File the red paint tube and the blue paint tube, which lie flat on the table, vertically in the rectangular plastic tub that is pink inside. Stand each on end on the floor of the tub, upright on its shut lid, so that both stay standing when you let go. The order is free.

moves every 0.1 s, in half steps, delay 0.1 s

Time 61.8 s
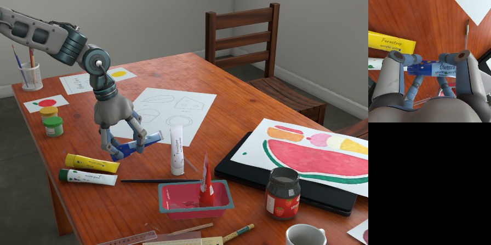C528 R458651502534594503579473445061t500462656i542500657m500541657r464500656e387549471

R479488449505506463500m501487496
R486492452504506465500m501487496
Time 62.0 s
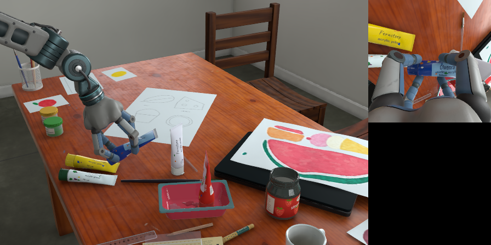C528 R457650498544590504575466444061t500462656i542500657m500541657r464500656e380547467

R493496455504504465500m501487496
R499500458504504462500m501488497
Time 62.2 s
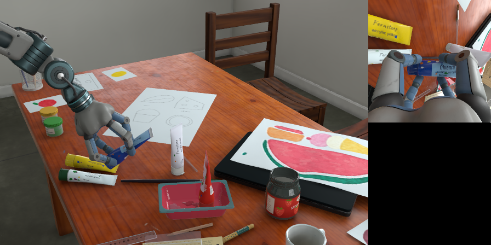C528 R456649493555583505569457442061t500462656i542500657m500541657r464500656e375545465

R508502460506506461500m501488497
R514506463505506463500m501488497
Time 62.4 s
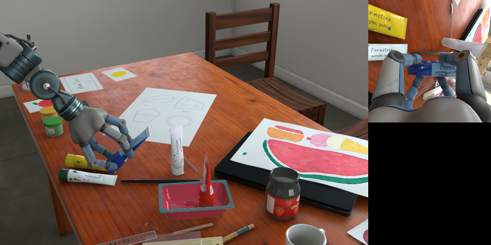C528 R457649489567574505562449440061t500462656i542500657m500541657r464500656e373546465

R520508464505504463500m501487496
R521510465505504463500m501487496
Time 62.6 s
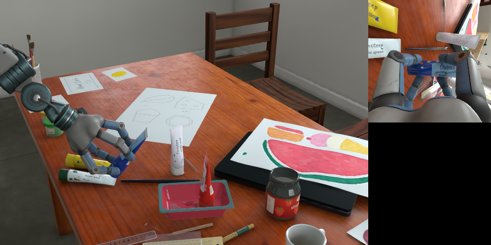C528 R459650485576565505553443438061t500462656i542500657m500541657r464500656e374548467

R522510467505506463500m501487496e526544526
R523510466505506463500m501488497
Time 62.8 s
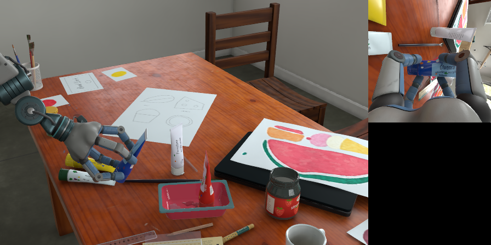C528 R462651481584555505544438435061t500462656i542500657m500541657r464500656e377552469

R525510465507504462500m501488497
R526510467507504462500m501488497
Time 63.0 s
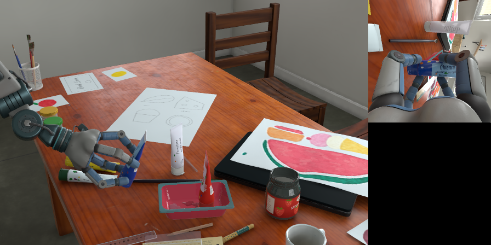C528 R465652476592540505532434433061t500462656i542500657m500541657r464500656e381559472

R524514471505504463500m502487497
R517524478504504469500m502487497
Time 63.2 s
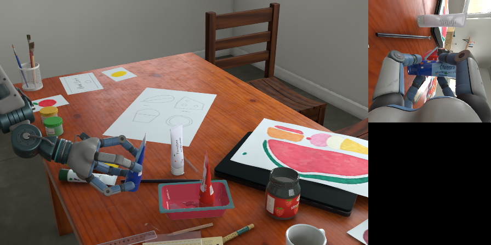C528 R468653474596528504523431431061t500462656i542500657m500541657r464500656e384569475

R511534484503504479500m502487497
R505536490m502487496
